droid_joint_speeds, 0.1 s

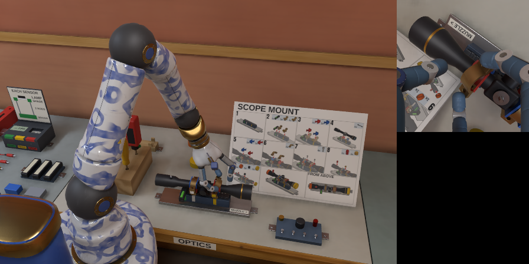R joints 34 23 11 130 -58 29 -61, 383 -237 115, 3 -39 -92, 1 92 -39, 50, tips 0 -28 145, 33 12 145, -33 12 146. Torso joints 578. Base. Camera -491 -384 915, 80 19 -57, 22 -98 -3

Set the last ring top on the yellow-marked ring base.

[-0.01, 0.02, -0.01, -0.01, -0.02, -0.01, 0.02, 0.76, 0.000, 0.000, 0.000, 0.000, 0.000, 0.000, 0.000, 0.000, 0.000, 0.000, 0.000, 0.000, 0.00]
